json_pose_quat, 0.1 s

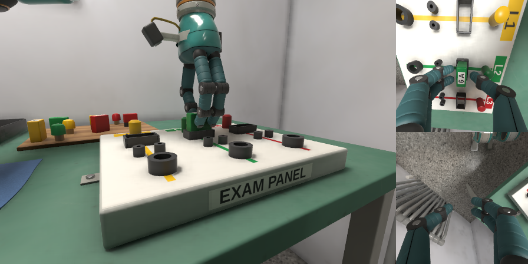R 429 -305 161, -1 2 -100, 1 100 2, 34, tips 0 -26 145, 12 25 146, -12 25 147. L 477 97 67, -3 -4 -100, 76 65 -5, 29, tips 0 23 145, 12 -23 147, -12 -22 147. Base. Head 14 12. Camera 179 23 102, 95 24 -20, 25 -97 0
{"right": {"position": [0.429, -0.305, 0.161], "rotation": [0.003, -0.006, -1.000, -0.010], "gripper": 0.034, "thumb": [0.000, -0.026, 0.145], "index": [0.012, 0.025, 0.146], "middle": [-0.012, 0.025, 0.147]}, "left": {"position": [0.477, 0.097, 0.067], "rotation": [0.004, -0.416, -0.909, 0.023], "gripper": 0.029, "thumb": [0.000, 0.023, 0.145], "index": [0.012, -0.023, 0.147], "middle": [-0.012, -0.022, 0.147]}, "base": [0.000, 0.000, 0.000], "head": [0.249, 0.202]}

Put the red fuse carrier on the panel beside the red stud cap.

{"right": {"middle": [-0.012, 0.025, 0.146]}, "left": {"position": [0.476, 0.096, 0.066], "rotation": [0.006, -0.416, -0.909, 0.017], "thumb": [0.000, 0.024, 0.145], "middle": [-0.012, -0.023, 0.147]}, "head": [0.247, 0.202]}
